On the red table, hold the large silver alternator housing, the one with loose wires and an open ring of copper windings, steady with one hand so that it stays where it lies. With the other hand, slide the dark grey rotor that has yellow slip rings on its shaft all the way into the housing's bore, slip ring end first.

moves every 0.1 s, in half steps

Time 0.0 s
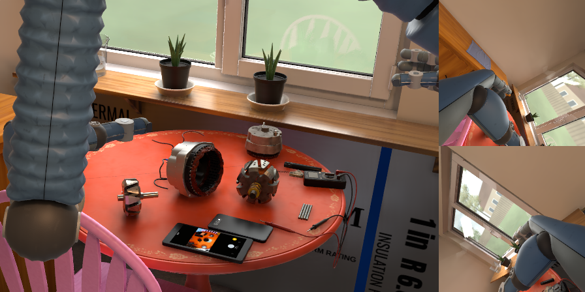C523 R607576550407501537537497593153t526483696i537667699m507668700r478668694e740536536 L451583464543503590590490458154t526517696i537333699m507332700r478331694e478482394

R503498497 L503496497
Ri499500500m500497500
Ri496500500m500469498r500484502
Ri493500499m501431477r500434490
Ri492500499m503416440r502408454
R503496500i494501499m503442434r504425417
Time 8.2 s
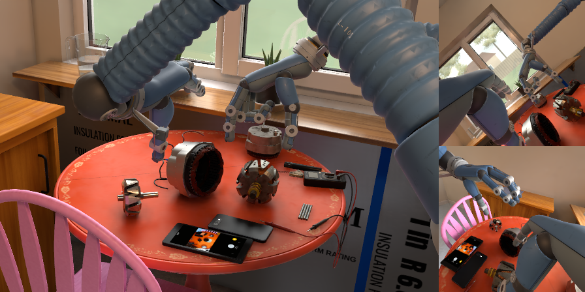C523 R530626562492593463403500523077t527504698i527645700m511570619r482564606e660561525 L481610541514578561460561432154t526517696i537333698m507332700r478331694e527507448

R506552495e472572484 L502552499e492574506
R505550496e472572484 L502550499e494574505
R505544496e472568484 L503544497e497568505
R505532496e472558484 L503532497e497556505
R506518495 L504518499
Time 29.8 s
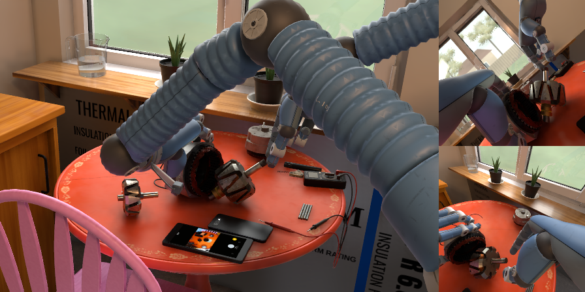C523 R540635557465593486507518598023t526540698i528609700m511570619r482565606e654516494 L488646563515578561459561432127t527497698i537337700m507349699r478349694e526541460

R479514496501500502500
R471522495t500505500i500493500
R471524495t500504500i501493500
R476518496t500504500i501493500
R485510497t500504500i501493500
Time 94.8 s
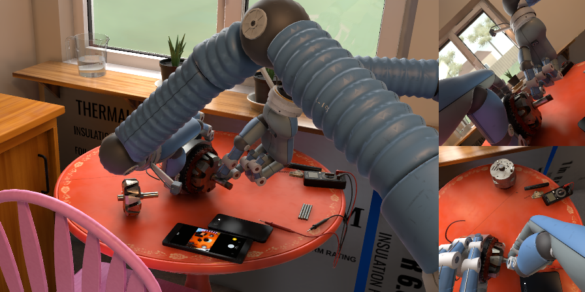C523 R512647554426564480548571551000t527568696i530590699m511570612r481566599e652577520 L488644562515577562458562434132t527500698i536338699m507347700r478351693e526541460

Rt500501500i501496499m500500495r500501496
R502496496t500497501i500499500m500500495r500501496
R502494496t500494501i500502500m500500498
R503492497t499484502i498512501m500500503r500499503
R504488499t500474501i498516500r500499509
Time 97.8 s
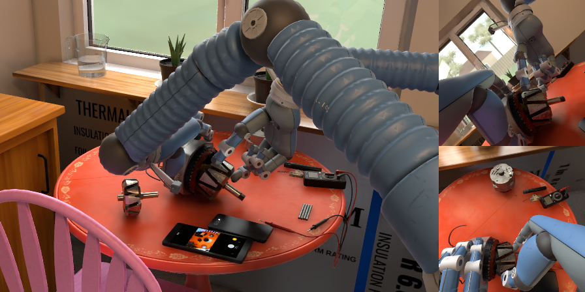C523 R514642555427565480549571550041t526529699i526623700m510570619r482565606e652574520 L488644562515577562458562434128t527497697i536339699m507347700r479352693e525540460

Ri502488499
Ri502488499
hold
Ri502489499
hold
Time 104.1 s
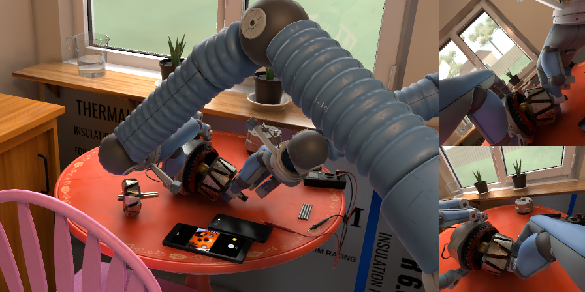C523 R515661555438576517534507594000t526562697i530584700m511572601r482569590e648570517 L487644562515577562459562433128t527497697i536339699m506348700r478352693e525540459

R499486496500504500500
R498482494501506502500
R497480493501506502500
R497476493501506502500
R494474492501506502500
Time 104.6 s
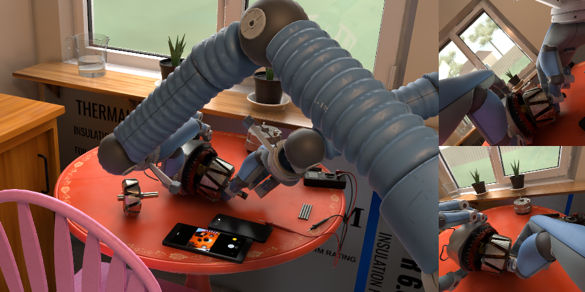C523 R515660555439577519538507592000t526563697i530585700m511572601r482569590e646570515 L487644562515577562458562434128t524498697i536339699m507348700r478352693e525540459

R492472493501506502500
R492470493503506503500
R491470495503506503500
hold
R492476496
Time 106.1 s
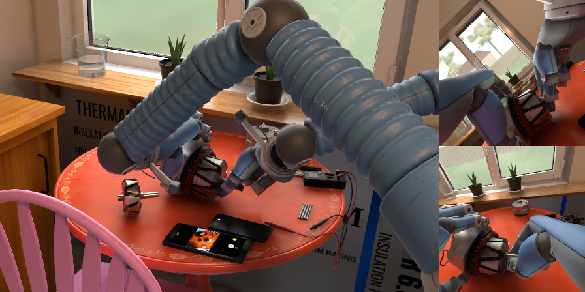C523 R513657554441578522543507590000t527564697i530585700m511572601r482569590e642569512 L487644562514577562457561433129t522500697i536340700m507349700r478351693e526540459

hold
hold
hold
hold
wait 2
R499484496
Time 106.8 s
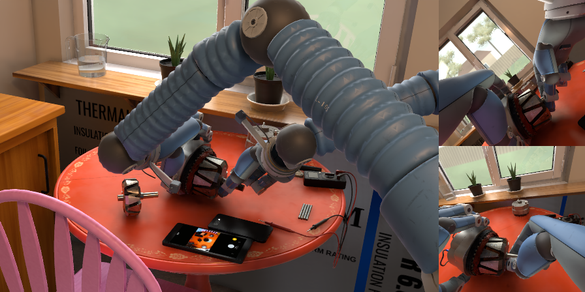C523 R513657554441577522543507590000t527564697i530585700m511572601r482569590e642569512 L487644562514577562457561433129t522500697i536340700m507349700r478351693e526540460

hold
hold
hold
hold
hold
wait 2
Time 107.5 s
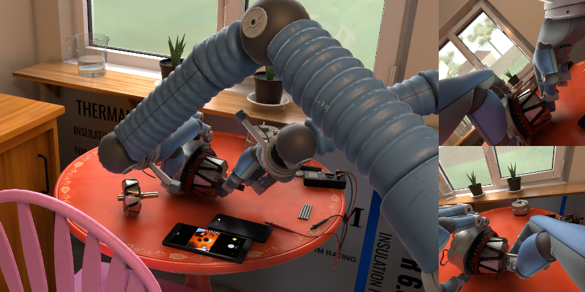C523 R513657554441578522543507590000t527564697i530585700m511572601r482569590e642569512 L487644562514577562457561433129t522500697i536340700m507349700r478351693e526540460

hold
R496486495503500503500
R493486495503502503500
R489486493503506503500
R487486493504506505500
R484486493504508505500e471532480
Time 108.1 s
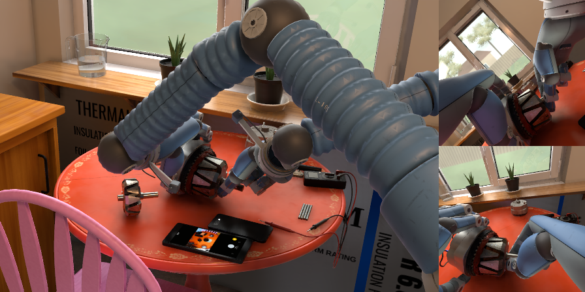C523 R513657554442578524546507588000t526564696i530585700m511572601r482569590e640570511 L487644562514577562457561434130t521500697i536340700m507349700r478351693e526540460

R483486491504506505500t503521492e473538483
R482486494e480542488
R486486496503502503500e481538489
R489488496e489532493
hold
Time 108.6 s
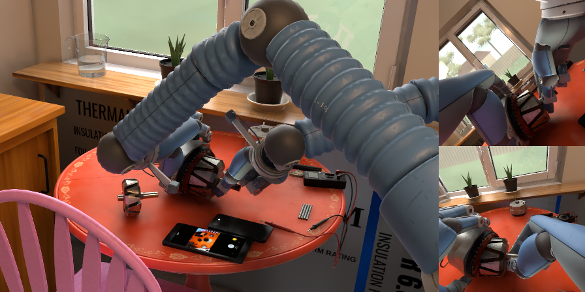C523 R511657554443578526549507587000t526565696i530585700m511572601r482569590e638575509 L487644562514577562457561434131t520501697i536341700m507349700r478351693e526540460

hold
R493488495
hold
hold
hold
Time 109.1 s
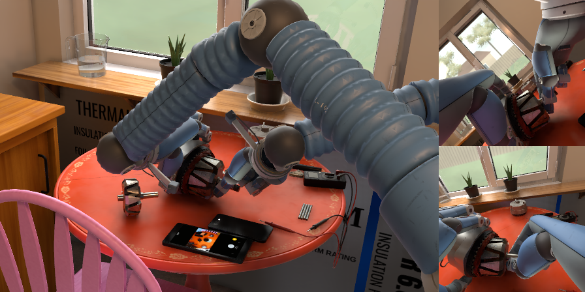C523 R510657554442577527549507587000t526565696i530585700m511572601r482569590e638576509 L486644562514577562456561434131t519501696i536341700m507349700r478350693e525540459

hold
hold
hold
hold
hold
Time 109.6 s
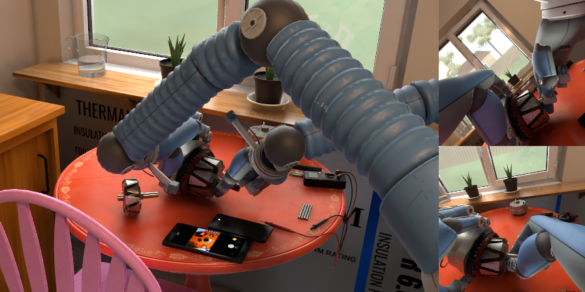C523 R510657554442577527549507587000t525565696i530585700m511572601r482569590e638576509 L486644562514577562457561434131t519501696i536341700m507349700r478350693e526540460

hold
hold
hold
hold
hold
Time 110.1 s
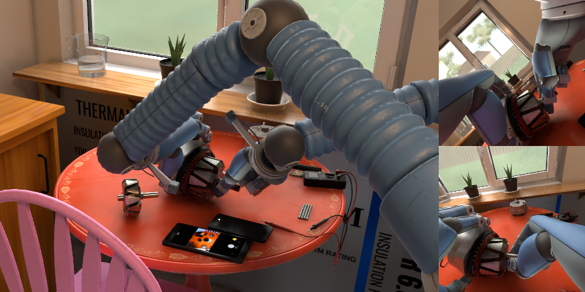C523 R511657554442577527549507587000t525565696i530585700m511572601r482569590e638576509 L487644562514577562457561434131t519501696i536341700m507349700r478350693e526540460

hold
hold
hold
hold
hold
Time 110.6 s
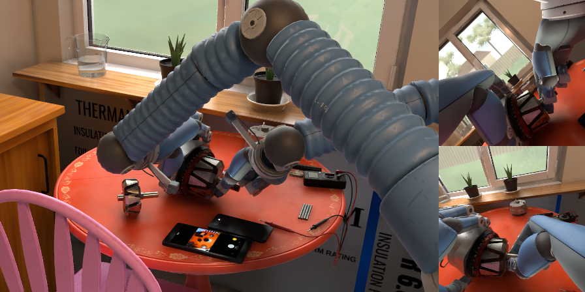C523 R510657554442577527549507587000t525565696i530585700m511572601r482569590e638576509 L486644562514577562457561434131t519501696i536341700m507349700r478350693e526540460

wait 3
R498490494
R499496493
R502500493
R504506492
R504506492t506521493
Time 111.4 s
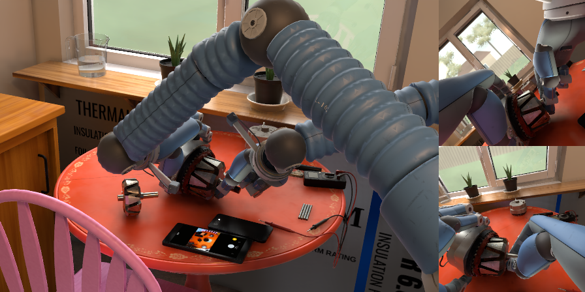C523 R511658553442577527549507587000t525565696i530585700m511572601r482569590e638576510 L487644562514577562456561434131t520501697i536341700m507349700r478351693e526540460

hold
R502502493t504520493
hold
R499498496
hold
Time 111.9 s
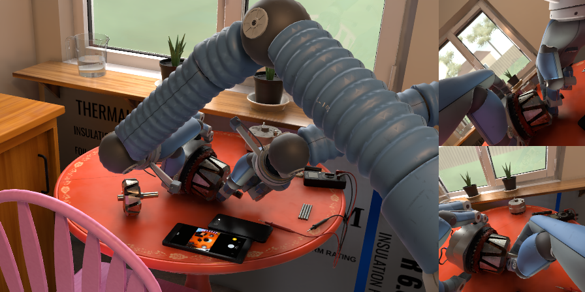C523 R512660553441576527549507587000t526565696i530585700m511572601r482569590e639577510 L488644562514577562457561434131t522501697i536340700m507348700r478351693e526540460

R499492498500500500500
hold
hold
hold
hold
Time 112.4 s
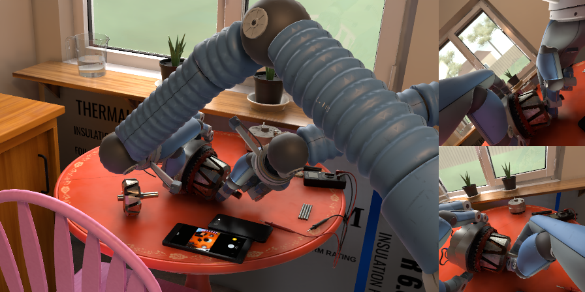C523 R512660553441576527549507587000t526565696i530585700m511572601r482569590e639577510 L488644562514577562457561433130t525500697i536340700m507348700r478351693e526540460

R497492500
R496490501
R495486504
R492484506
R489482506
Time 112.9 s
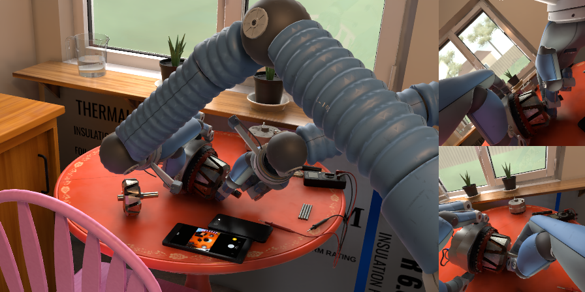C523 R511660553441577527549508587000t526565696i530585700m511572601r482569590e639577510 L488644562514577562458561433130t526500697i536340700m507348700r478351693e526540460

R488480507
R487480506
R485480504
hold
R488482502
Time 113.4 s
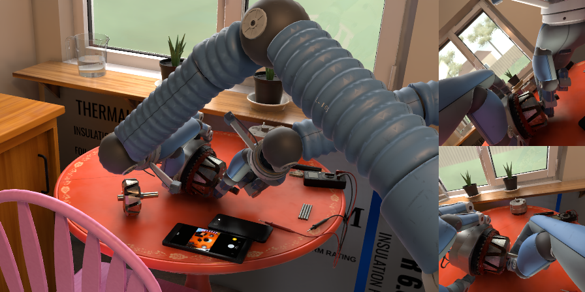C523 R510659555442577526550508587000t526565696i530585700m511572601r482569590e637577509 L487644562514577562458561434130t524500697i536340700m507347700r478351693e526540460

R490484500i505474489
hold
hold
hold
hold
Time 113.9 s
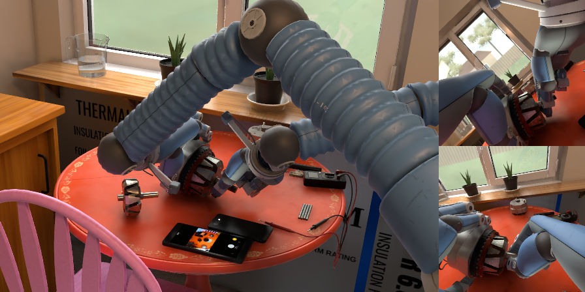C523 R509659556443578526550507586000t527566696i534585701m511572601r482569590e636577508 L487644562514577562457562434130t522500697i536340700m507348700r478351693e525540459

hold
hold
R497484493
R498486491
R498490488
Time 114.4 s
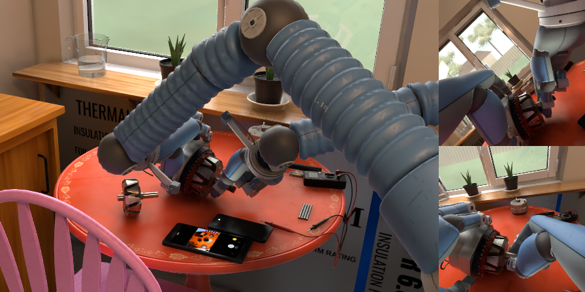C523 R509659555443578526550508586000t528566696i535585700m511572601r482569590e636577508 L487644562514577562457561434131t523501697i536340700m507348700r478351693e526540459

R498492488 L507498502
Rt501520492
R498490491
R499488493
hold
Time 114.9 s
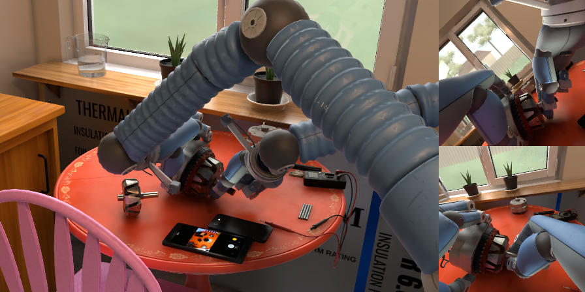C523 R509660554442577527550508586000t528566696i535585700m511572601r482569590e636577508 L487644562514577562457561433131t523501697i536341700m507348700r478351693e526540459

hold
hold
hold
hold
hold
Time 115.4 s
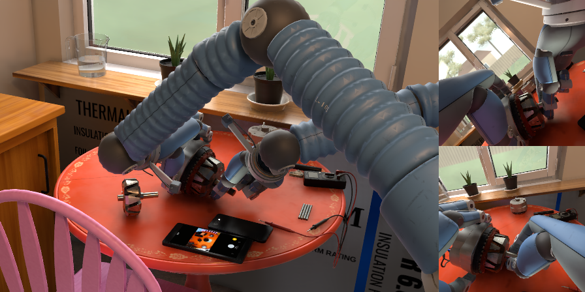C523 R509660554442577526550508586000t528566696i535585700m511572601r482569590e636577508 L487644562514577562457561433130t524501697i536340700m507348700r478351693e526540460

hold
R499486496
L506498501
R497486497
R496486498
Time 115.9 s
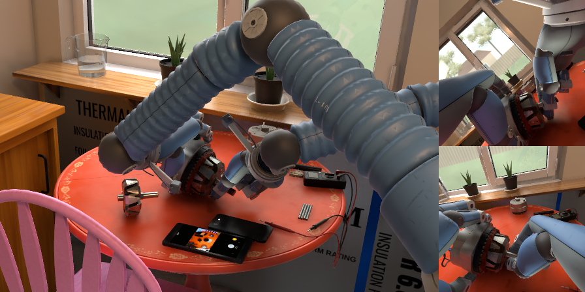C523 R509660554442577526550508586000t528566696i535585700m511572601r482569590e636577508 L487644562514577562457561433130t524500697i536340700m507348700r478351693e526540460

R494486499
R493488501
R491486502
R491486502
R490486500
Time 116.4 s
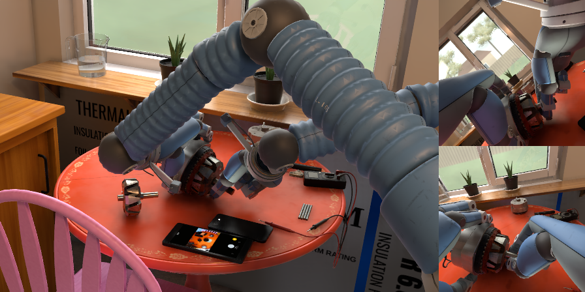C523 R508660555442577526550508586000t527566696i535585700m511572601r482569590e636577507 L487644562514577562457561433130t524500697i536340700m507348700r478351693e526540460

R492486499
hold
R495488497
hold
hold
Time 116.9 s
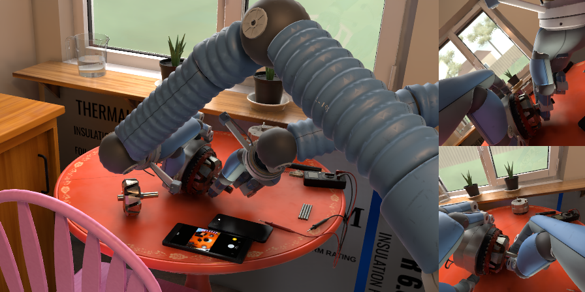C523 R507659556442577527550508586000t527566696i535585700m511572601r482569590e635578507 L488644562514577562458561433130t524500697i536340700m507348700r478351693e526540460

hold
R496490495
hold
R494490499
R493490501
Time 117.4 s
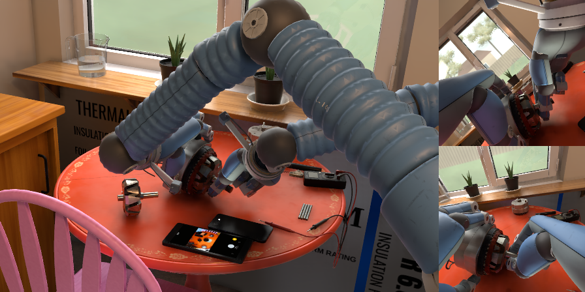C523 R507659556442577527550507586000t527566696i535584700m511572601r482569590e635578506 L488644562515577562458561433130t525500697i536340700m507348700r478351693e526540460

R491490502
R490490500
R489490499
R489490499
hold
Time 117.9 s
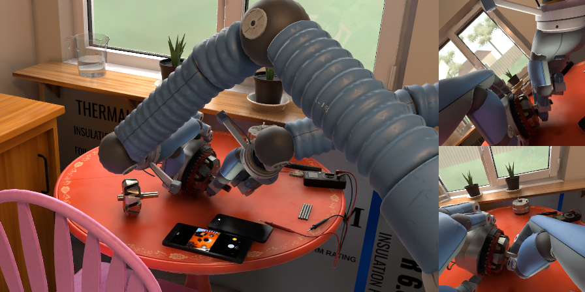C523 R506659557442577527550508586000t527566696i535584700m511572601r482569590e634578506 L487644562514577562458561433130t525500697i536339699m507347700r478351693e526540460

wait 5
R496488498
R497488500
R498488501
hold
R500488503
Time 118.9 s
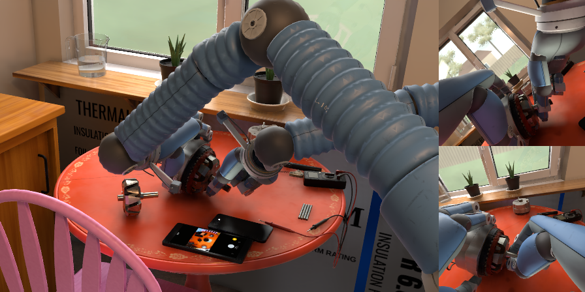C523 R506659557442577526550508587000t527566696i535584700m511572601r482569590e634578506 L487645563514577562458561433130t524500697i536339699m507347700r478350693e526540460

R500488503
R498488504
R498488504e495518494
hold
hold
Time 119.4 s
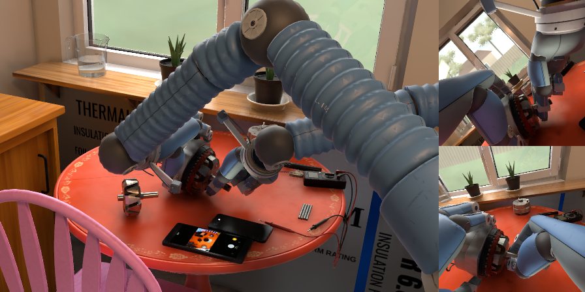C523 R506659558442577526549508587000t526566696i535584700m511572601r482569590e635579506 L487644563514577562458561433130t524499697i536340699m506347700r478350693e526540460

R498486501
hold
hold
hold
hold
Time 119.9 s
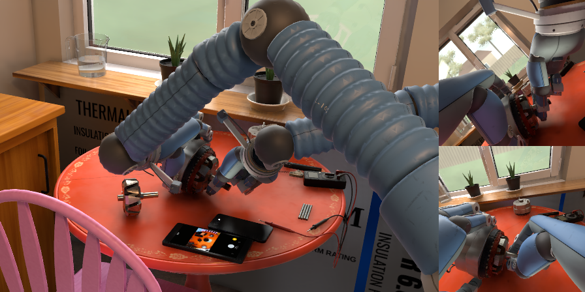C523 R506659558442577526549508587000t526566696i535584700m511572601r482569590e635579506 L487644563514577562458562433130t525499697i536340700m506347700r478350693e526540460

R499488496
hold
hold
R499486498
R497486500
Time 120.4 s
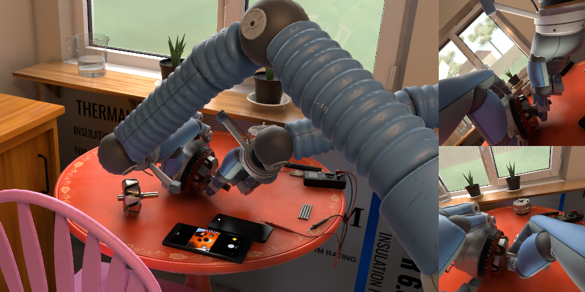C523 R506659558442577527549507587000t526566696i535584700m511572601r482569590e634579506 L487645562514577562458562433130t524499697i536340700m506347700r478350693e526540459

R496484501
R494484502
R493484503
R493484503
hold
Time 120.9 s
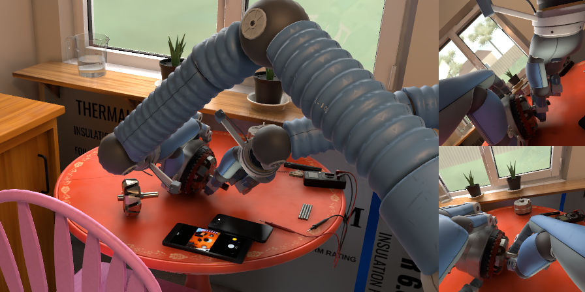C523 R505659559442577526549508587000t526566696i535584700m511572601r482569590e634579505 L487644562514577562458561433130t524500697i536340700m506347700r478350693e526540459

hold
R500484500
hold
hold
R499486498503496500500
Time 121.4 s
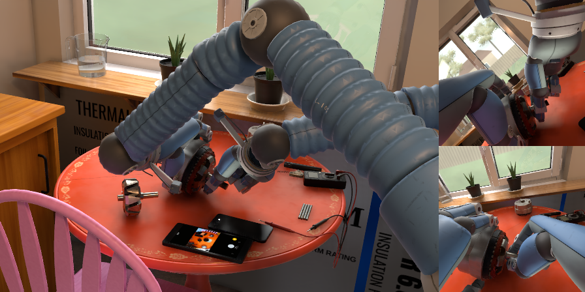C523 R504659559441577527549508587000t526566696i535584700m511572601r482569590e633580505 L487644562514577562458561433130t525499697i536340700m506347700r478350693e526540459

R499486498503494500500i500475490
R496484498501492502500
R494484499500490500500
R492484499500490500500
R493484501503490500500 L507496499
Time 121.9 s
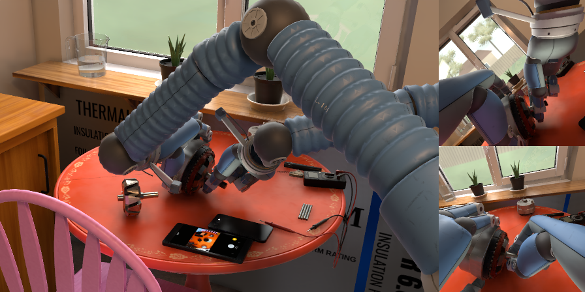C523 R503658560441577524545508589000t526565696i535584701m511572601r482569590e634579506 L487644562514577562458561433130t525500697i536340700m506347700r478350693e526540459

R494484499
R496484498501494502500 L510496500
hold
R497486497501496502500
hold
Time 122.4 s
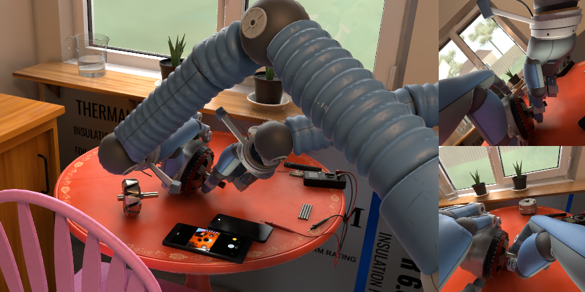C523 R503658560440577522544508590000t526565696i535584701m511572601r482569590e635579507 L487644562514577562459561433130t525500697i536340700m506348700r478350693e526540459

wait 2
Lt502487502i501504501
Lt502485502i501505502m501506500r500502500
Lt502484501i500505501
L510498502
hold
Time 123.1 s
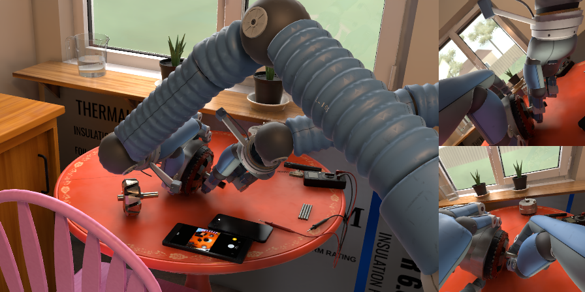C523 R502658560440577523543508590000t526565696i535584700m511572601r482569590e635579507 L487644562514577562459561433129t524500697i536341700m506348700r478351693e526540459

L510498502502502499500
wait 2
R502482496500498500500 L511496501500502497500
R505480493 L511496501499504496500
R507478492499498498500 L511496501498504494500
R509476492497496500500 L508496501497504493500
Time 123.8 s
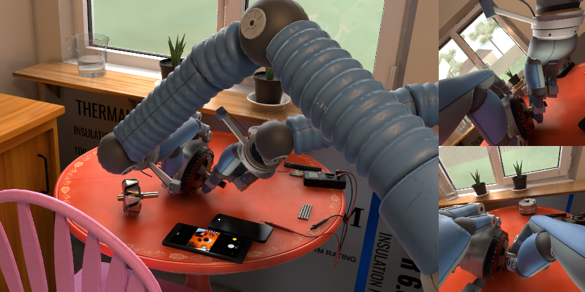C523 R503658560440577522543508590000t526565696i535584701m511572601r482569590e635578507 L487644562516578561460562432129t524500697i536341700m506348700r477351693e525540459

R509474492496496498500 L508496501495506491500
R509474492496496498500 L511496501497506490500
R509474492496496498500 L511496501497506490500
R508474494497498500500 L511496501496506488500
R508474494496498501500 L511496501496506488500
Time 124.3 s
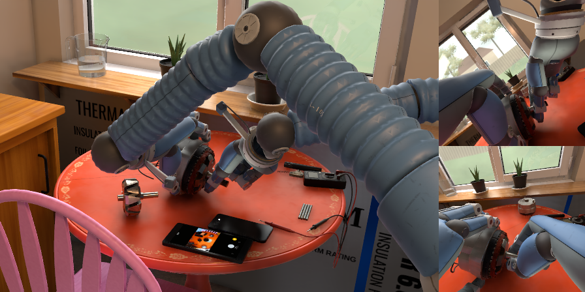C523 R505657558442580518543510590000t526565696i535584701m511572601r482569590e637577508 L487644562522578558462562431129t525500697i536341700m506348700r478351693e523542459

R508464494 L510496502495506491500
R508464494497496503500 L510498502495504491500
R506466495498496501500e503504503 L512498503497504493500
hold
hold
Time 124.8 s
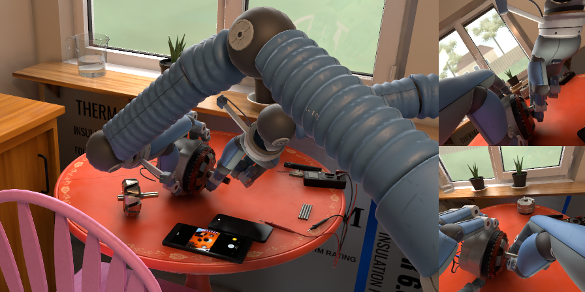C523 R506656558444581515543513589000t526565696i535585701m511572601r482569590e637576509 L487644562528578556465562430129t525500697i536341700m505348700r477351693e521544459

hold
hold
R502478496
Lt499485501i500504501m503506500
hold
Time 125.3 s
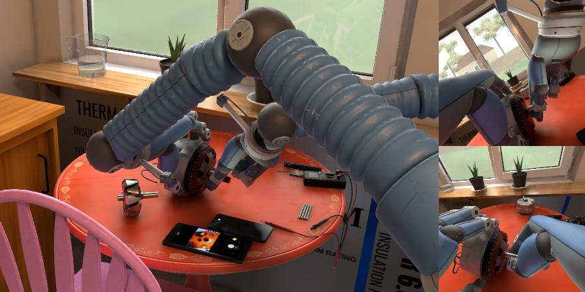C523 R506655558444582515543513589000t526565696i535585701m511572601r482569590e638576509 L488644561528578555466562430129t526500697i536341700m506348700r477351693e521544459

hold
R502478496501498504500 L510496502500504500500
R502476496 L510496502499506496500
R503474495498498504500 L510498502497506493500
R506472495497498503500 L510498502495508491500t498485501
R506472495497498503500 L511498501494508489500
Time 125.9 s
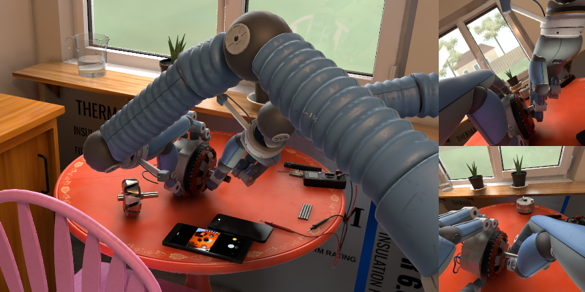C523 R506654557445582514543515589000t526565696i535585701m511572601r482569590e638575509 L488644561532578554467562429129t525500697i536341700m506348700r477351693e520546459

R508472494494498502500 L511498501493508488500
R508470494494498502500 L513498500493508485500
R508470494494498502500 L511500501493508485500
R509472492494498502500 L510500500493508488500
R509474492497498503500 L512500498493508488500
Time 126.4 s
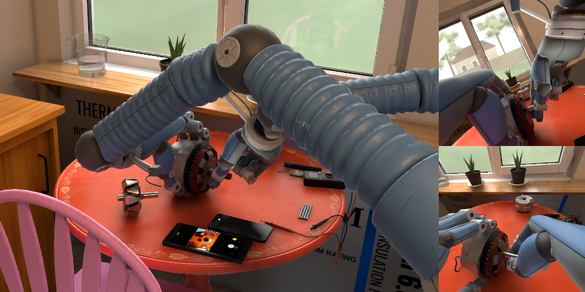C523 R507653556446584509544519588000t527565696i535585701m511572601r482569590e638574509 L488645562541577549470562427129t523499697i536341700m506348700r477350693e517551459

R509478495497498503500 L510498497494506489500
R506482498497498503500 L507498497495506491500
R506484498 L507498497497506493500
R506484498498498504500 L507498497498506494500
hold
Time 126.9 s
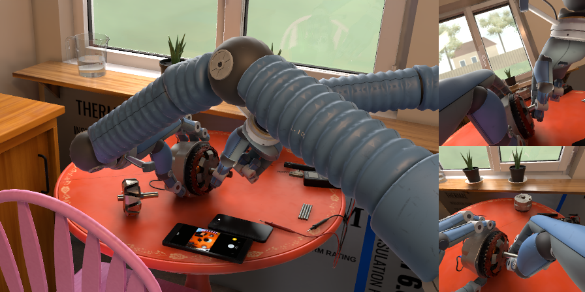C523 R508652555447585506545522587000t527565696i535585701m511572601r482569590e639573510 L488645562548576544473560425129t523498697i536340700m506347700r477350693e514556459

hold
hold
R502486499503498503500
hold
hold
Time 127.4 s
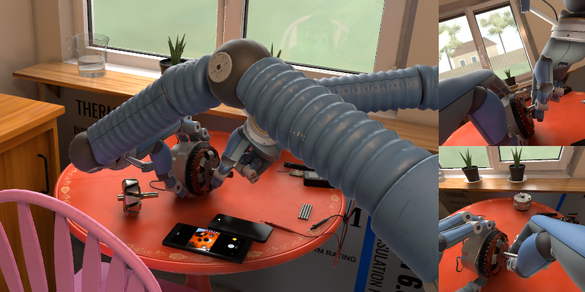C523 R509652555447585505545523586000t527565696i535585701m511572601r482569590e639573510 L488645561549576544474560425128t524498697i536340700m506347700r477350693e514557458

hold
R501486502
R500486503
R495486504
R495486504
R495486504 Lt501487501i499505501m502508500r501503501
R495484504
